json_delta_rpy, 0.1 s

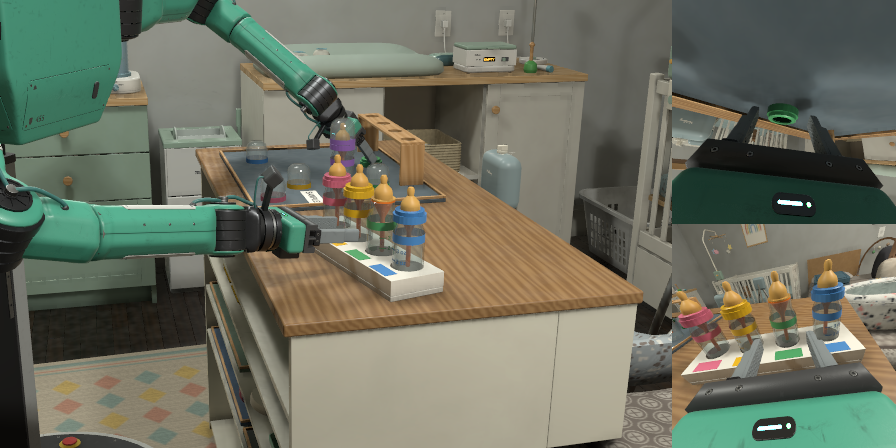R 628 34 926, 65 74 -14, 75 -66 0, 64. L 421 745 880, 32 57 -76, -86 51 1, 72. Base. Camera 1116 -1316 1385, -33 90 -30, 94 35 1

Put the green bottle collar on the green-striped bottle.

{"left": {"position": {"x": 3.7, "y": 5.4, "z": -1.7}}}
